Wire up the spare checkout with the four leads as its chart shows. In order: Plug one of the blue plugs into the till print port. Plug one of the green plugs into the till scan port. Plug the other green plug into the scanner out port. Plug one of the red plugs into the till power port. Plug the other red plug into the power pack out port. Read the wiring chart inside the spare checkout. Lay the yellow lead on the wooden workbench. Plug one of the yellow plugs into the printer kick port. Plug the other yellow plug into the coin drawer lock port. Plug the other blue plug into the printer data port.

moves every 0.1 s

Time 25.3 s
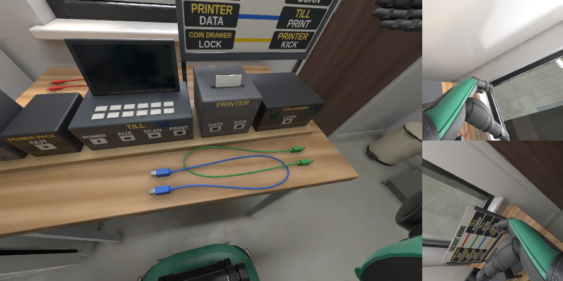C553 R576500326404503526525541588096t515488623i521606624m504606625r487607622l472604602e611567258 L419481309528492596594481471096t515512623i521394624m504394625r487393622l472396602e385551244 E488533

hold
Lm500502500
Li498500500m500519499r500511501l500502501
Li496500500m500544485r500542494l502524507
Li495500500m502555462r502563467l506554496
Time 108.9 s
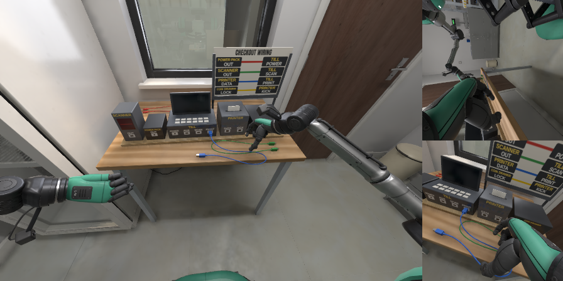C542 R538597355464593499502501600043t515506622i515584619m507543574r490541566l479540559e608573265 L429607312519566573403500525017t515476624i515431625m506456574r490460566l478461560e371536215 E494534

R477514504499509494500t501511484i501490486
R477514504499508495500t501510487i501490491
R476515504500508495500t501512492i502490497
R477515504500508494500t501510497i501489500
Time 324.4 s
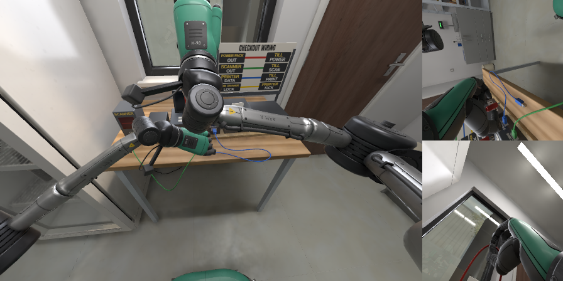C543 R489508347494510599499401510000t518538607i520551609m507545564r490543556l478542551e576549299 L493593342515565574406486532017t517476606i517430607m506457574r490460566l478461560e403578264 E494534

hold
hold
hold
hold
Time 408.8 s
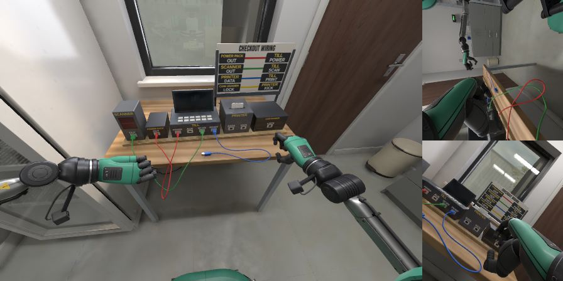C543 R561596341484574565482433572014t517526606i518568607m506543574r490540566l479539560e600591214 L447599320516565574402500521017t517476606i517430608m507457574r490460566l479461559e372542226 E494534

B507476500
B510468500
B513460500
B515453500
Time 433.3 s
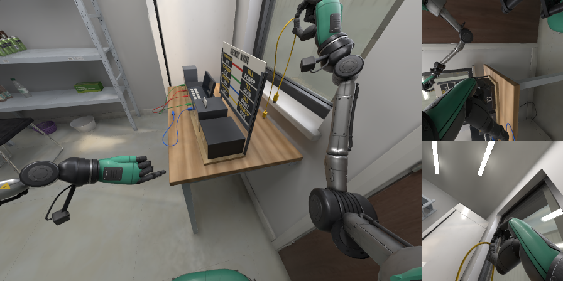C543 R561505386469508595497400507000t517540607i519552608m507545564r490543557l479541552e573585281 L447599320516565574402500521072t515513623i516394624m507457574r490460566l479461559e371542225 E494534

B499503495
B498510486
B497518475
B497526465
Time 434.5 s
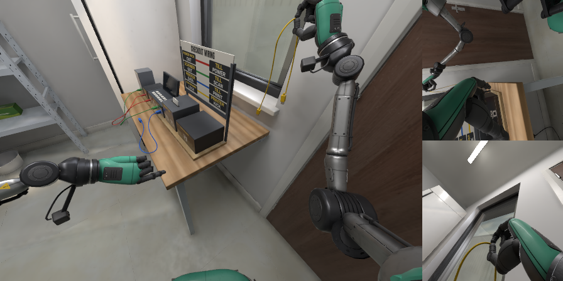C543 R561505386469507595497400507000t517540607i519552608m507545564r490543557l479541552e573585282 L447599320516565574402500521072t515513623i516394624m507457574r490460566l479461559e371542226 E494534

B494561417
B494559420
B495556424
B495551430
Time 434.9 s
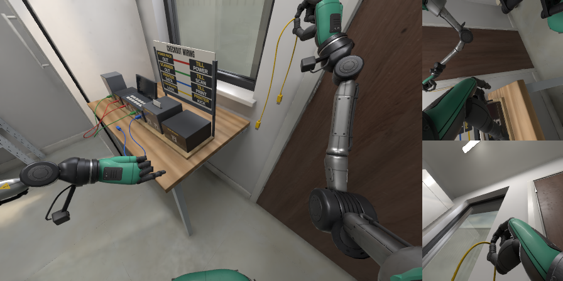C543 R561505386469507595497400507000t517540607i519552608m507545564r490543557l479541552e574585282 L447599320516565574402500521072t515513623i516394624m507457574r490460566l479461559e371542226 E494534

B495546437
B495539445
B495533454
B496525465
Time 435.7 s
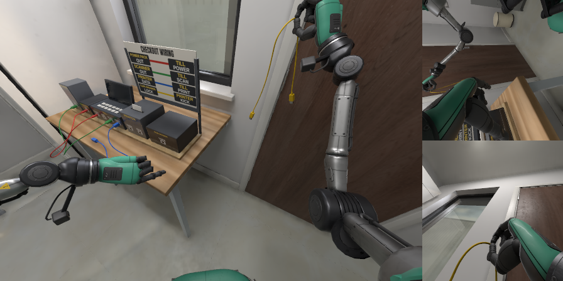C543 R561505386469508595497400507000t517540607i519552608m507545564r490543557l479541552e574585281 L447599320516565574402500521072t515513623i516394624m507457574r490460566l479461559e371542225 E494534

B497511493
B495517489
B493522486
B492527482
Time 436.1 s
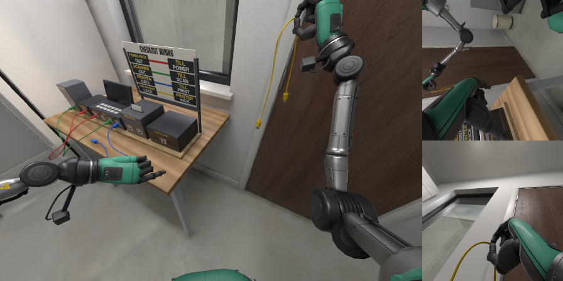C543 R561505386469508595497400507000t517540607i519552608m507545564r490543557l479541552e573585281 L447599320516566574402500521072t515513623i516394624m507457574r490460566l479461559e371542225 E494534

B491532478
B490537475
B489542472
B488546469
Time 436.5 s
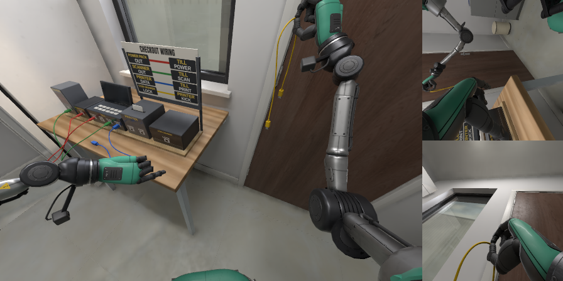C543 R561505386469508595498400507000t517540607i519552608m507545564r490543557l479541552e573585281 L447599320515566574402500521072t515513623i516394624m507457574r490460566l479461559e370542225 E494534

B488550466
B487553465
B486556463
B485557462
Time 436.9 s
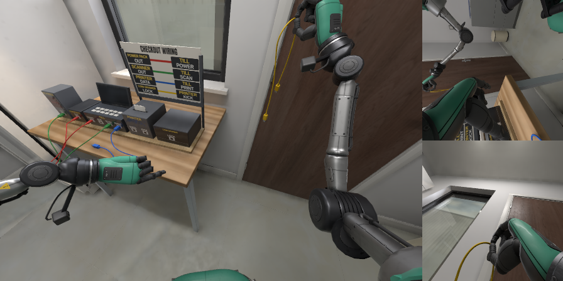C543 R561505386469508595497400507000t517540607i519552608m507545564r490543557l479541552e573585281 L447599320515566574402500521072t515513623i516394624m507457574r490460566l479461559e371542225 E494534

B485559460
B485560460
B485561459
B485561459
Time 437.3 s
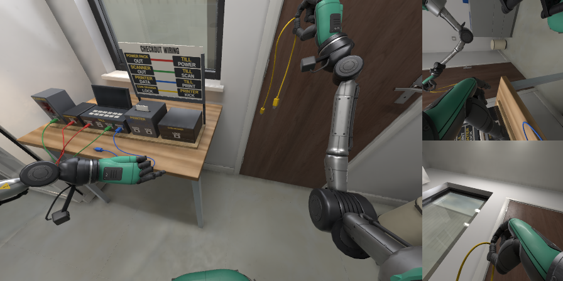C543 R561505386469507595497400507000t517540607i519552608m507545564r490543557l479541552e573585282 L447599320516565574402500521072t515513623i516394624m507457574r490460566l479461559e371542226 E494534

B485560459
B485559461
B485557462
B486555463
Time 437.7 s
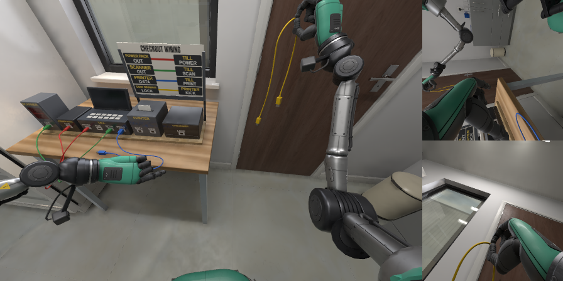C543 R561505386469507595497400507000t517540607i519552608m507545564r490543557l479541552e573585282 L447599320516565574402500521072t515513623i516394624m507457574r490460566l479461559e371542226 E494534

B486552465
B487549467
B488545469
B490541472
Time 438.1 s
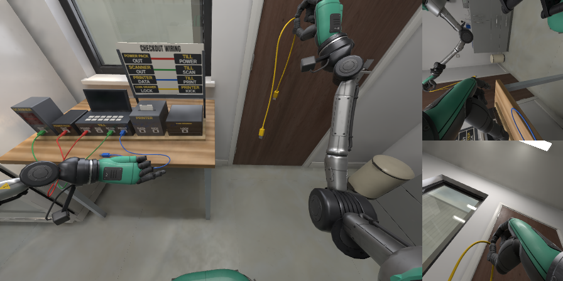C543 R561505386469507595497400507000t517540607i519552608m507545564r490543557l479541552e574585282 L447599320516565574402500521072t515513623i516394624m507457574r490460566l479461559e371542226 E494534

B490537476
B491532479
B492527482
B494522485
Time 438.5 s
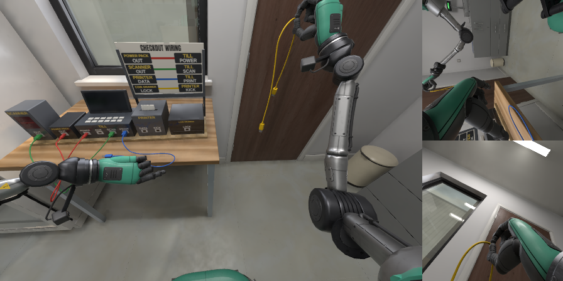C543 R561505386469508595497400507000t517540607i519552608m507545564r490543557l479541552e574585282 L447599320516565574402500521072t515513623i516394624m507457574r490460566l479461559e371542226 E494534

B496516489
B497510493
B499505497
hold
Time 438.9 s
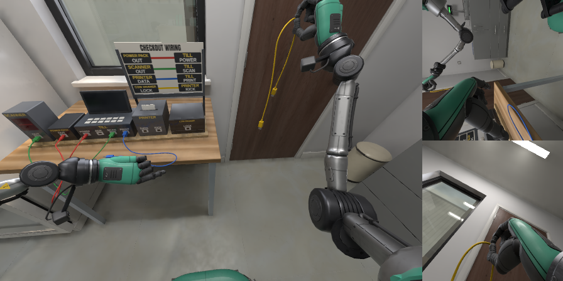C543 R561505386469508595497400507000t517540607i519552608m507545564r490543557l479541552e574585281 L447599320516565574402500521072t515513623i516394624m507457574r490460566l479461559e371542225 E494534

hold
hold
hold
hold
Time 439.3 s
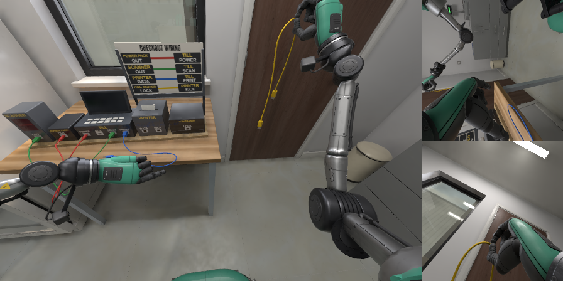C543 R561505386469508595497400507000t517540607i519552608m507545564r490543557l479541552e573585281 L447599320516565574402500521072t515513623i516394624m507457574r490460566l479461559e371542225 E494534

hold
hold
hold
hold
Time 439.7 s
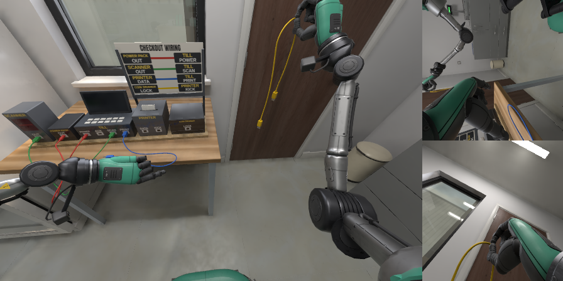C543 R561505386469508595497400507000t517540607i519552608m507545564r490543557l479541552e573585281 L447599320516565574402500521072t515513623i516394624m507457574r490460566l479461559e371542225 E494534

hold
hold
hold
hold
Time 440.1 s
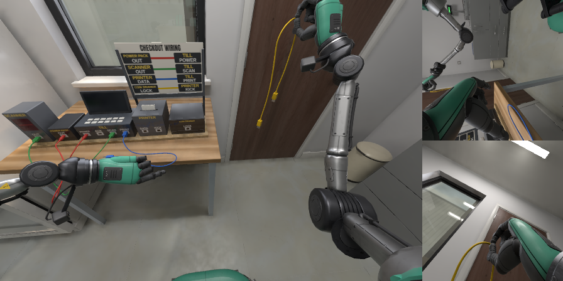C543 R561505386469508595497400507000t517540607i519552608m507545564r490543557l479541552e573585281 L447599320516565574402500521072t515513623i516394624m507457574r490460566l479461559e371542225 E494534

hold
hold
hold
hold
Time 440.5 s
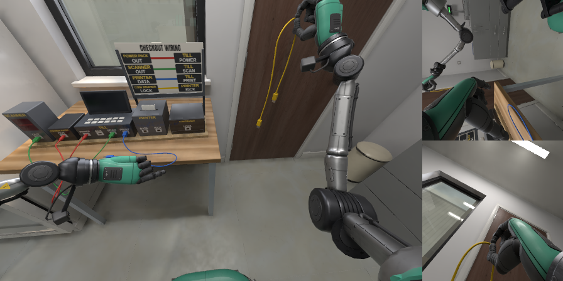C543 R561505386469508595497400507000t517540607i519552608m507545564r490543557l479541552e573585281 L447599320516565574402500521072t515513623i516394624m507457574r490460566l479461559e371542225 E494534

hold
hold
hold
hold
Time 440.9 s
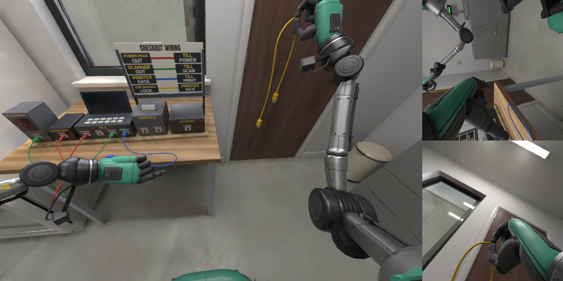C543 R561505386469508595497400507000t517540607i519552608m507545564r490543557l479541552e573585281 L447599320516565574402500521072t515513623i516394624m507457574r490460566l479461559e371542225 E494534

hold
hold
hold
hold
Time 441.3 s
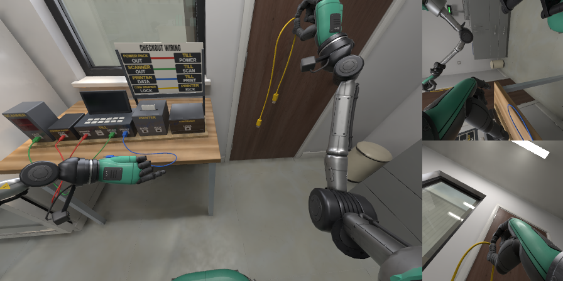C543 R561505386469508595497400507000t517540607i519552608m507545564r490543557l479541552e573585281 L447599320516565574402500521072t515513623i516394624m507457574r490460566l479461559e371542225 E494534

hold
hold
hold
hold
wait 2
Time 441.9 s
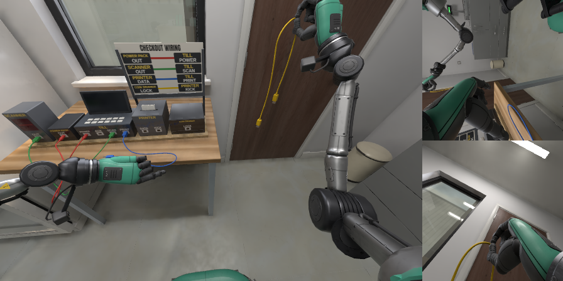C543 R561505386469508595497400507000t517540607i519552608m507545564r490543557l479541552e573585281 L447599320516565574402500521072t515513623i516394624m507457574r490460566l479461559e371542225 E494534

hold
hold
hold
hold
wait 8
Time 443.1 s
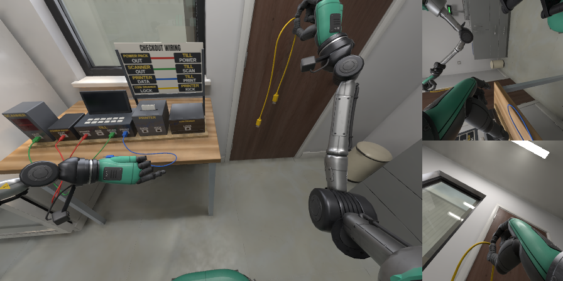C543 R561505386469508595497400507000t517540607i519552608m507545564r490543557l479541552e573585281 L447599320516565574402500521072t515513623i516394624m507457574r490460566l479461559e371542225 E494534

hold
hold
hold
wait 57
L501499500t500496501i500503501
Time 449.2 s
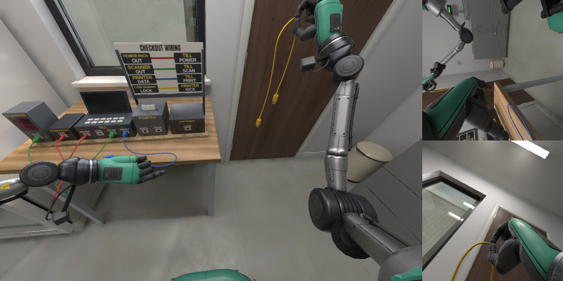C543 R561505386469508595497400507000t517540607i519552608m507545564r490543557l479541552e573585281 L447599320516565574402500521072t515513623i516394624m507457574r490460566l479461559e371542225 E494534

R500499499 L504498501t500489502i500512502
R499499498499500500500 L508496502t500484501i500517501
R498499496498500499500 L511495503500501500500t500487500i500514500
R496499493497501499500 L512495503t499490500i499511500
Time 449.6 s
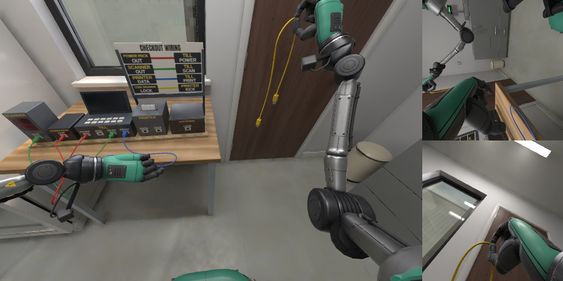C543 R561505385469509595497400509000t517540607i519552608m507545564r490543557l479541552e573585281 L450597321516565574402500521046t515496624i516412625m507457574r490460566l479461559e371543227 E494534

R495499490495501498500 L511495503t499489500i499512500
R494499488494502498500 L511495503t500486500i500513500
R493498486493502498500 L512494503500501500500t500488500i500512500
R491498484491503498500 L513494504t500490500i500505500
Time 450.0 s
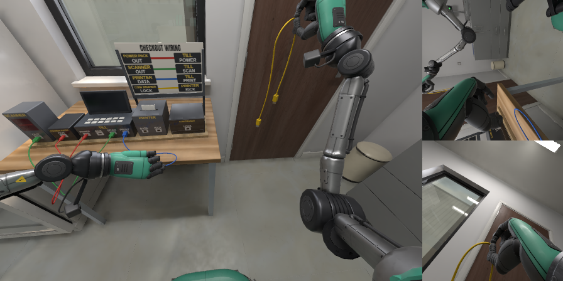C543 R558505380472518594495402518000t517540607i519552608m507545564r490543557l479541552e569587281 L455595322517566574403500522025t515482625i515427625m507457574r490460566l479461559e372545231 E494534

R487498482490504498500t501505497e489501502 L514494504500501500500t500493500i500505500
R484498480489505498500r500500499e495500501 L514494504t500500499
R481498478489507498500t501506497i501494497e501499501 L515493504500501500500t501494498i501511498m500500498r500499498l500500499
R478497477489508498500t501507496i501493496m500501499l500500499e498496504 L515493504t500501500i500501500m499500500r500499500l500500501
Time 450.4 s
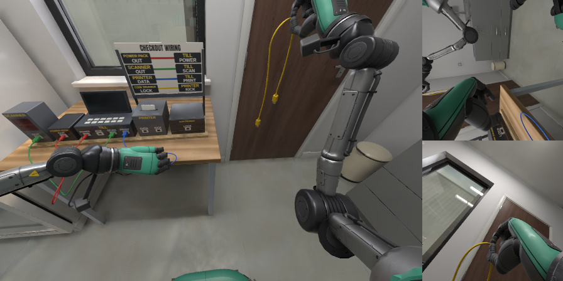C543 R552505372480533592495405532000t517540607i519552608m507545564r490543556l479541552e566587282 L461593324517566573403500523015t515476623i516434624m507457573r490460565l478461559e373547235 E494534

R473498477489509498500t501508495i502492495e498494506 L514493504500501500500t501493499i501505499m500500499r500500499l501500500
R470498477489510498500t501509495e501490509 L514493504t500501501i500496501m500500501r500500501l501500501
R467499477491512498500t501510494i502491494e500489510 L514494505500501500500t500497500i500503500
R465500479493512498500t501509495i500491494e497487512 L515494504t500502501i499497501
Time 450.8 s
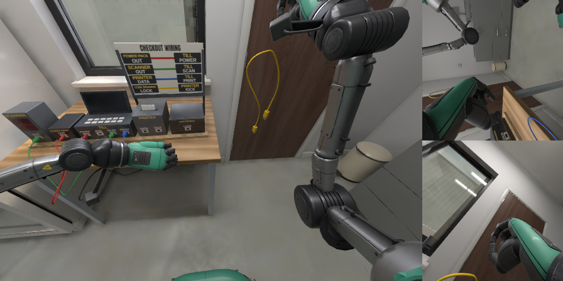C543 R540505363495545589499411545000t517542606i520551607m507545563r490543556l478541551e565584285 L466591326518566573403500524014t515475624i516434625m506457574r490460566l479461560e374549241 E494534

R463500481496512499500e493487512 L515493504500501499500
R462500482499512499500e493485513 L514493504
R460501483502512499500e491486512 L514494505500501500500
R459502484504512498500e491484512 L514494505
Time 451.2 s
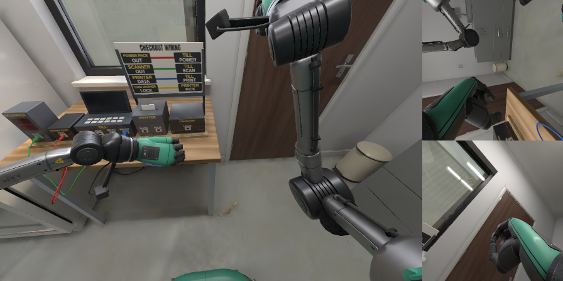C543 R526505356510545589505411545000t517542606i520551608m507545563r490543556l478541551e563579290 L472588328519566573403500526016t515476624i515431626m506457574r490460566l479461560e377550246 E494534

R461502486505511498500e491484511 L515493505501501500500
R463502488506510498500t502506496i501494495m500500499r500501499l500501499e492483511 L515493504
R466502489507508499500t501501499i500498499m500500498r500501498e493483511 L515493503500501500500
R469502490508506498500t501500499i499499499m500499501r500500501l500500501e495483510 L514493504500501500500
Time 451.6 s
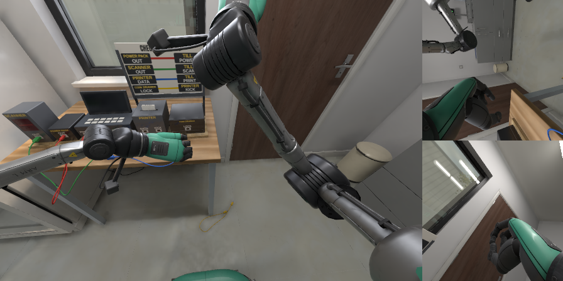C543 R512506351523536590509407535000t517541606i521551608m507545561r490543555l478542550e559572294 L478586329520566573404500527017t515476624i515431626m506457574r490460566l479461560e379552251 E494534

R474502491508505498500i498500499m500499504r500499503l501499503e498484509 L514493504
R478502493508504498500m500499505r500498504e496489506 L513494504500501500500
R482502494507503498500r500499503l501499503e494495503 L512495503
R485502495506502498500m500500502 L511495503
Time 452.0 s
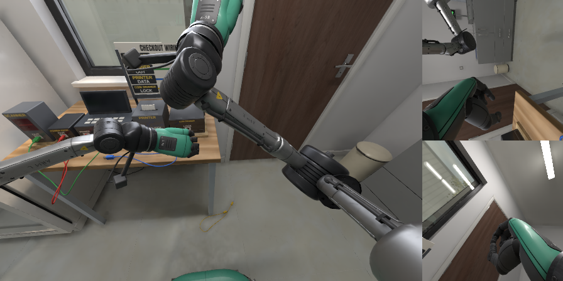C543 R503506348529526592507403525000t517541605i520552607m507544566r490542559l479541554e557568297 L483584331521566572404500528017t515476624i515431626m506457574r490460566l479461560e382552256 E494534

R489501496505501499500r500500501 L509495503500501500500
R492501497504500499500m500500501 L509496503
R495500498 L509496503
R497500499 L509496502
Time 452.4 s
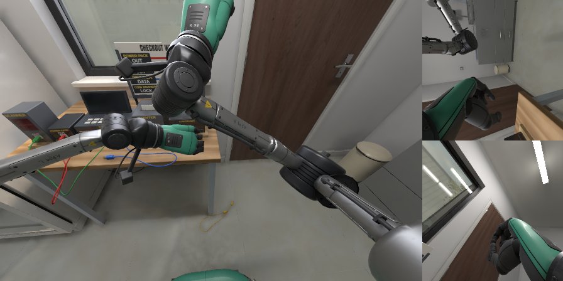C543 R500506347530521593506402520000t517541605i520552607m507544567r490542560l479541554e556568297 L487582332521566572404500529017t515476624i515431626m506457574r490460566l479461560e384553260 E494534

R499500499500501500500 L506497501
Rm500500501
hold
hold
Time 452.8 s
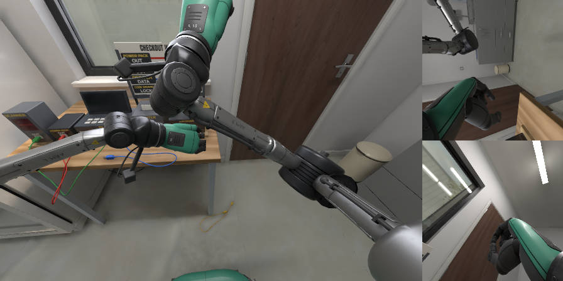C543 R500507347531521593506402520000t517541605i520552607m507544568r490542560l479541554e555568297 L488582333521566572404500529017t515476624i515431626m506457574r490460566l479461560e385553261 E494534

L499499500499498494500
L498498500497496489500
L496498500496494485500
L496498500495493484500
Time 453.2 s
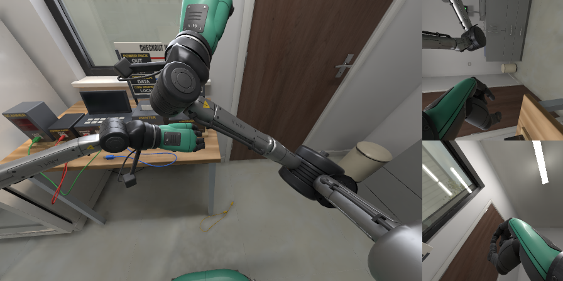C543 R500507347531521593506402520000t517541605i520552607m507544568r490542560l479541554e555568297 L487581333527565571404515522017t515476624i515431626m506457574r490460566l479461560e384555258 E494534

L496499500495493482500
L496499501495493482500
L494499501495492482500
L491498502496491483500e493501485
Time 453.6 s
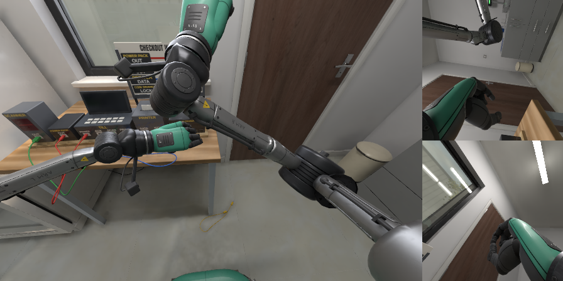C543 R500507347531521593506402520000t517541605i520552607m507544568r490542560l479541554e555568297 L485580333535563569409540510017t515476624i515431626m506457574r490460566l479461560e381557252 E494534

L488499502496490483500
L485499504496490484500
L484499504496490484500
L483499504496489484500
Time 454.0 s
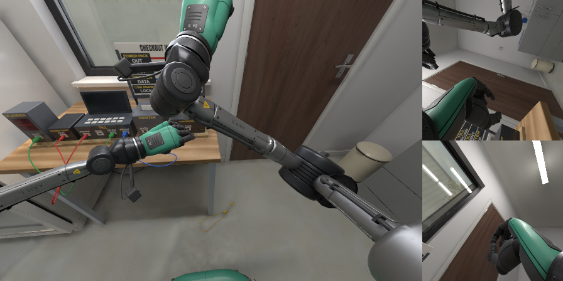C543 R500507347531521593506402520000t517541605i520552607m507544568r490542560l479541554e555568297 L480580334539558571420559495017t515476624i515431626m506457574r490460566l479461560e379558246 E494534

L481499504497489484500e497511481
L479499504497488484500e499517478
L476502504497487485500e499515478
L472502504497487486500
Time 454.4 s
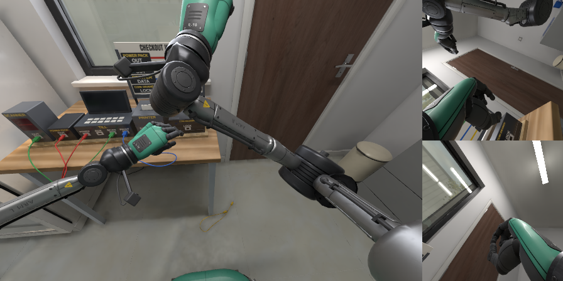C543 R500506347531521593506402520000t517541605i520552607m507544568r490542560l479541554e555567297 L471579336539554575436574480017t515476624i515431626m506457574r490460566l479461560e377562238 E494534

L471503504498486487500
R500499500 L470503504498486487500
L469504503498485487500
L467505502497485487500
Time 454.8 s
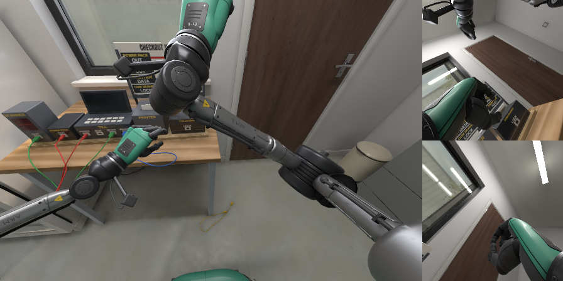C543 R500506347531521593506402520000t517541605i520552607m507544568r490542560l479541554e555567297 L458581338533550580456583466017t515476624i515431626m506457574r490460566l479461560e376560231 E494534

L465506500498484488500
Rt501501499 L463507499498484489500
L461507497499483489500
L461507497499483490500
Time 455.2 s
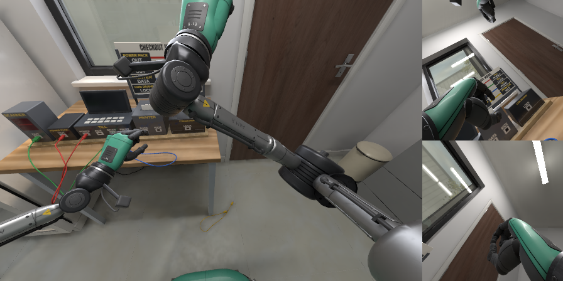C543 R500506347531521593506402520000t517541605i520552607m507544568r490542560l479541554e555567297 L443583337522547585479588457017t515476624i515431626m506457574r490460566l479461560e374557226 E494534

Rt500501500 L466507497499485491500
L472506498499488493500
L484504499499493496500
hold
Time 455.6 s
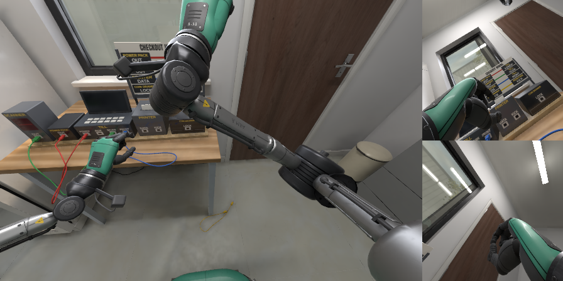C543 R500506347531521593506402520000t517541605i520552607m507544568r490542560l479541554e555567297 L433585337515547587492588454017t515476624i515431626m506457574r490460566l479461560e373554224 E494534

L500499500500499500500
hold
hold
R500498499 L500498500
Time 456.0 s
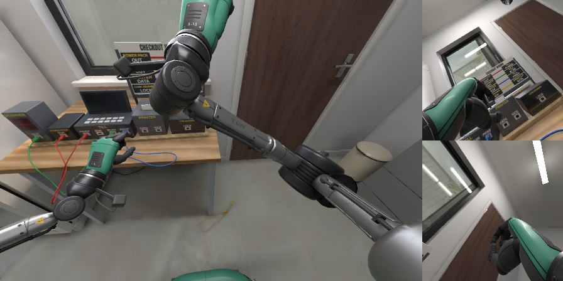C543 R500506347531521593506402520000t517541605i520552607m507544568r490542560l479541554e555567297 L433585337514547587493588454017t515476624i515431626m506457574r490460566l479461560e373554224 E494534

R500494499501500500500e496502494 L500494500e501495499
R500488498e492502489 L500488500e501492497
R500482498e491497486 L500482499501500500500e503489495
R500479498e491492485 L500479498e503487494
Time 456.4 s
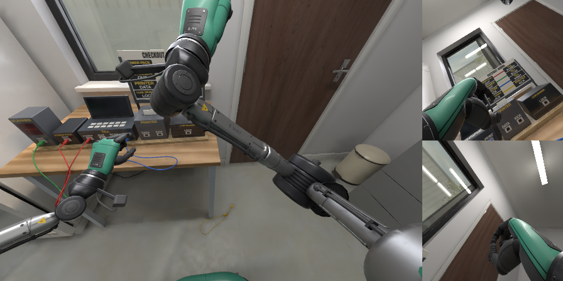C542 R500506349531520593506402519000t517541605i520552607m507544568r490542560l479541554e552573296 L433585339514546587493589454017t515476624i515431626m506457574r490460566l479461560e373557225 E494534

R501473499e490487485 L500474499e503483494
R500470499e489484486 L500471500e503481494
R500472500e491482488 L500472500e503482494
R500476500e495482489 L501475500e503483495
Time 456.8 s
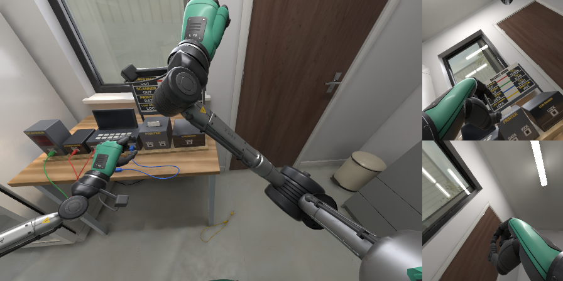C539 R499506353531520593506402519000t517541605i520552607m507544568r490542560l479541554e547577295 L432585343514546588493589454017t515476624i515431626m506457574r490460566l479461560e374561227 E494534

R500479500e497482490 L500478500e503484495
R500477500e496482490 L500477500e503484495
R500477500e496481491 L500477500e503483495
R500477500e496481491 L500477499e503483496
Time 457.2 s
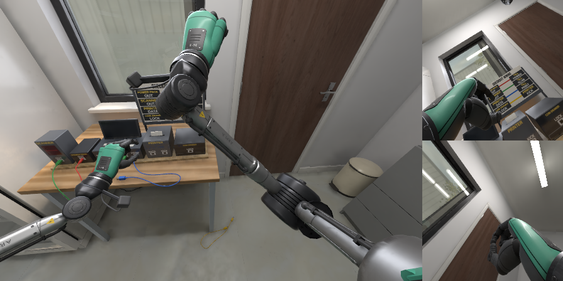C538 R499507356531520593506402519000t517541605i520552607m507544568r490542560l479541554e545580294 L432586347514546588493589454017t515476624i515431626m506457574r490460566l479461560e375564228 E494534

R500478500e497481491 L500478500e503484496
R500478501e496481491 L500478500e503484496
R500477501e496481492 L500477500e503483496
R500479501e497481492 L500479500e503484496
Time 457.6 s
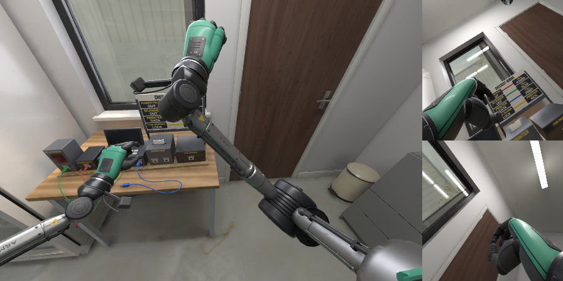C536 R499508359531520593506402519000t517541605i520552607m507544568r490542560l479541554e543582294 L432587349514546588493589454017t515476624i515431626m506457574r490460566l479461560e376567229 E494534

R500478500e496481492 L501478500e504484496
R500478500e496480492 L500477500e504483496
R501476500t501502500e495480492 L500477500e504483496
R500478500e495481493 L500478500e504484496
